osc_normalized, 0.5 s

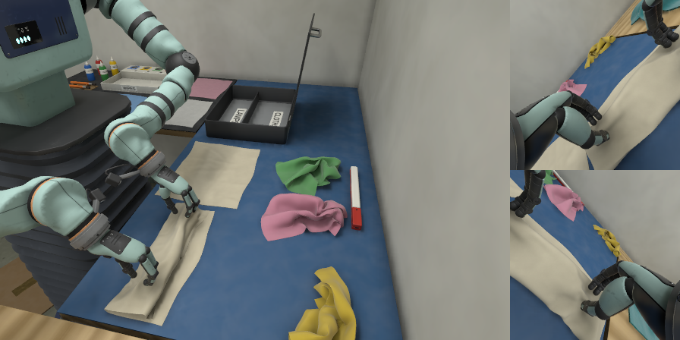R 367 -250 41, 4 0 -100, 100 1 4, 20, tips 12 23 104, 18 56 105, 3 56 105. L 363 -72 41, 4 0 -100, -100 -1 -4, 20, tips 13 -23 105, 18 -56 105, 3 -56 105. Base. Camera 662 -528 527, -21 79 -58, 97 25 0

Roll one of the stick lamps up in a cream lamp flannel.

[0.019, 0.002, 0.058, 0.003, 0.056, 0.001, 0.21, -0.001, -0.032, 0.000, 0.001, 0.032, 0.000, 0.000, 0.035, 0.000, 0.022, -0.001, 0.059, -0.010, 0.052, 0.000, 0.26, -0.001, 0.037, 0.001, 0.000, -0.037, 0.001, 0.000, -0.039, 0.001, 0.000, 0.000, 0.000]
